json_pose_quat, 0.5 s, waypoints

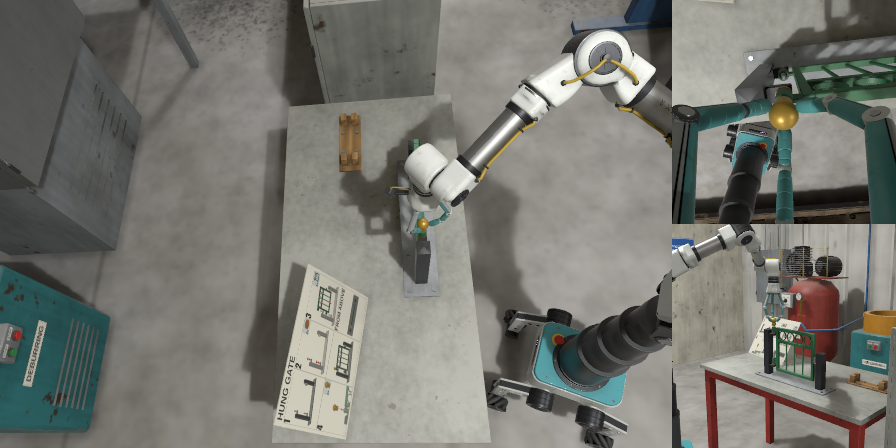R 614 -36 328, 0 0 -100, -25 -97 0, 28, tips 0 -21 199, 18 10 199, -16 11 198. Base. Camera 480 508 1554, 26 -35 -90, -92 -37 -13
{"arm": {"position": [0.614, -0.036, 0.328], "rotation": [0.001, 0.992, -0.127, -0.001], "gripper": 0.028, "thumb": [0.000, -0.021, 0.199], "index": [0.018, 0.010, 0.199], "middle": [-0.016, 0.011, 0.198]}, "base": [0.000, 0.000, 0.000]}

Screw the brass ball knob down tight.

{"arm": {"position": [0.613, -0.035, 0.329], "rotation": [0.000, 0.993, -0.115, -0.001], "gripper": 0.034, "thumb": [0.000, -0.024, 0.199], "index": [0.021, 0.011, 0.199], "middle": [-0.019, 0.013, 0.199]}}
